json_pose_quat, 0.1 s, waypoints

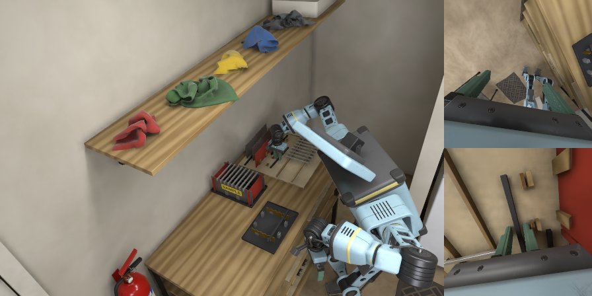R 290 -599 849, 0 0 -100, 72 -69 0, 23. L 365 318 1085, 0 0 -100, 0 -100 0, 110. Base. Camera 643 1025 2275, 0 -79 -62, -98 11 -14
{"right": {"position": [0.290, -0.599, 0.849], "rotation": [0.000, 0.920, 0.393, -0.001], "gripper": 0.023}, "left": {"position": [0.365, 0.318, 1.085], "rotation": [0.000, -1.000, 0.000, 0.000], "gripper": 0.110}, "base": [0.000, 0.000, 0.000]}

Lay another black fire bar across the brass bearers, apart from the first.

{"right": {"position": [0.290, -0.599, 0.847], "rotation": [0.003, 0.922, 0.388, -0.002], "gripper": 0.000}, "left": {"position": [0.366, 0.318, 1.085]}}
